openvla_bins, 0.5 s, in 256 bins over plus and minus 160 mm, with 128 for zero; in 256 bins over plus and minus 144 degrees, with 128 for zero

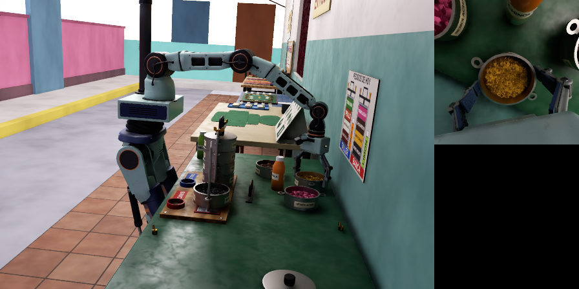R 371 142 1603, -6 97 25, -64 -23 74, 127. Base. Camera 548, 5 -97 -25

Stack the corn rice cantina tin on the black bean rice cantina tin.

128 128 128 128 128 128 208 128 128 128
